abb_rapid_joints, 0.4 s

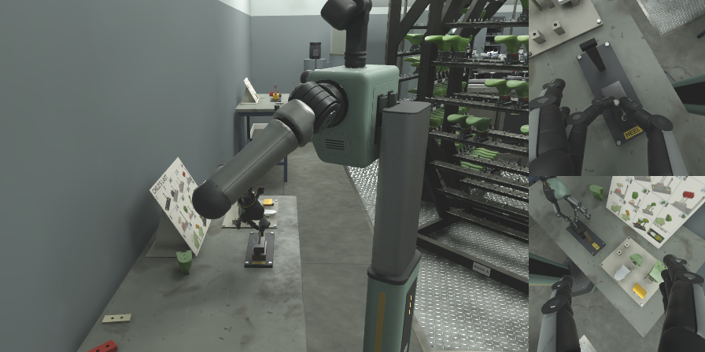R joints 95 77 -96 110 -59 27 141, 497 -285 332, 13 61 -78, 98 -20 1, 126, tips 0 -75 145, 23 74 147, 0 74 147, -23 74 147. L joints 33 50 -65 120 -55 -24 133, 361 66 104, 6 -52 -85, -100 -1 -7, 2, tips 0 11 144, 23 -80 145, 0 -8 146, -23 -80 145. Torso joints 927. Base. Camera -428 1234 773, 52 -79 -32, -84 -54 -1
T_ROB_R: MoveAbsJ [94.7,77.4,-95.6,109.6,-59.5,26.8,141.0], vmax, fine, tool0;
T_ROB_R: g_MoveTo 126.1;
T_ROB_R: Set_thumb [0.0,-75.3,145.1];
T_ROB_R: Set_index [23.0,73.6,146.7];
T_ROB_R: Set_middle [0.0,73.6,146.7];
T_ROB_R: Set_ring [-23.0,73.6,146.7];
T_ROB_L: MoveAbsJ [32.9,49.9,-65.5,120.1,-55.1,-23.8,132.9], vmax, fine, tool0;
T_ROB_L: g_MoveTo 1.9;
T_ROB_L: Set_thumb [0.0,11.3,144.2];
T_ROB_L: Set_index [23.0,-79.7,144.6];
T_ROB_L: Set_middle [0.0,-8.3,145.9];
T_ROB_L: Set_ring [-23.0,-79.7,144.6];
Set_torso [927.1];
Set_base [0.0,0.0,0.0];

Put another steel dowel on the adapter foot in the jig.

T_ROB_L: MoveAbsJ [31.9,50.1,-65.5,119.5,-53.4,-23.7,131.0], vmax, fine, tool0;
T_ROB_L: g_MoveTo 0.0;
T_ROB_L: Set_thumb [0.0,-2.7,137.4];
T_ROB_L: Set_index [23.0,-79.4,144.7];
T_ROB_L: Set_middle [0.0,13.8,133.8];
T_ROB_L: Set_ring [-23.0,-79.4,144.7];
Set_base [-0.2,0.1,0.0];
